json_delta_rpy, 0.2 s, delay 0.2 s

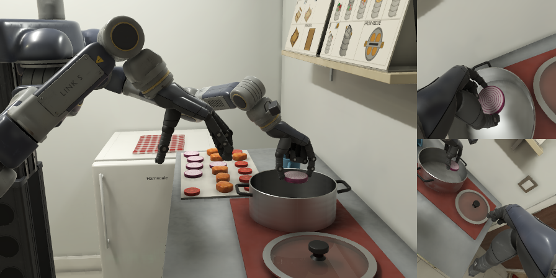R 358 -334 271, 0 0 -100, 99 17 0, 96, tips 15 -12 123, 21 106 124, 4 106 125, -13 107 122, -28 104 102. L 618 -65 133, 2 -17 -98, -98 -19 1, 39, tips 15 -9 124, 15 -82 125, 6 -44 67, -10 -41 60, -21 -40 55. Base. Camera 358 -1072 490, 4 97 -25, 100 -5 -2

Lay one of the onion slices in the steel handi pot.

{"left": {"position": {"x": 1.9, "y": -2.0, "z": 0.0}, "grip": 0.26}}
